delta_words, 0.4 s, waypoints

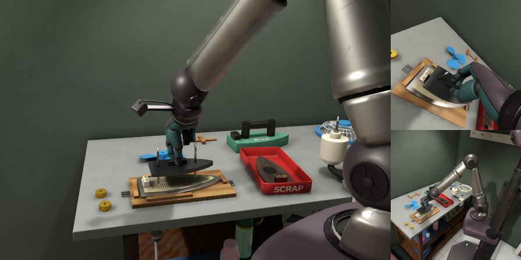R -41 340 773, 6 100 4, -26 -2 97, 9, tips 15 35 124, 24 59 125, 6 59 125, -10 43 56, -22 42 51. Base. Camera 426, 0 32 95, 100 -1 0

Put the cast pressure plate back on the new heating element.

R down 32 tipaway 0 close 9t502522491i498489496m500489495r500500500l501500501 B500500500
